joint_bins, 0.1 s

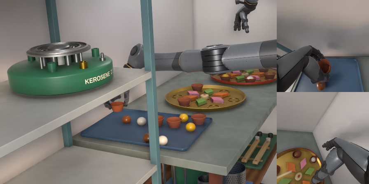R joints 68 79 -42 64 -117 82 -143, 657 -488 249, -1 1 -100, 77 -64 -2, 96, tips 17 -13 122, 29 106 123, 6 107 125, -18 107 121. L joints 76 41 -77 47 55 -69 79, 790 350 69, 1 0 -100, -66 -75 0, 47, tips 17 -15 124, 26 -78 125, 6 -78 125, -13 -41 61. Torso joints 605. Base. Camera -270 1459 568, 62 -73 -29, -77 -63 -7

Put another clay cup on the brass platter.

128 128 128 128 128 128 128 255 128 128 128 128 128 128 128 128 128 128 128 128 129 133 126 148 127 122 138 85 128 128 128 128 128 128 128 128 128 128 128 128 129 128 128 128
